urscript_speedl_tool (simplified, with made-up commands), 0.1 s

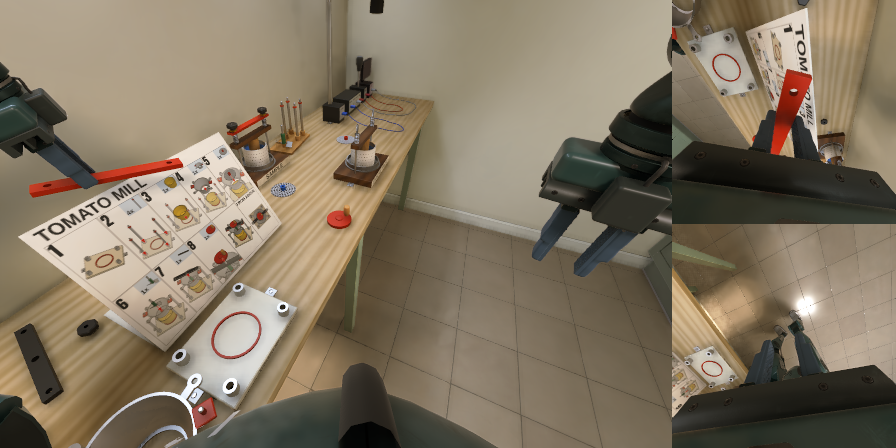R 259 228 198, 0 100 0, 82 0 -57, 31. L -393 218 356, 15 97 17, -64 -4 77, 24. Base. Head 5 42. Camera 546, 0 67 74, 100 0 0

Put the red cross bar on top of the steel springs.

right: speedl(in_tool([0.000, 0.000, 0.000, 0.00, 0.00, 0.00]), a=5)
right: rq_move(184)
left: speedl(in_tool([-0.056, -0.123, -0.017, 0.03, 0.15, 0.43]), a=5)
left: rq_move(213)
set_base([0.000, 0.000, 0.00])
set_head([0.00, 0.00])
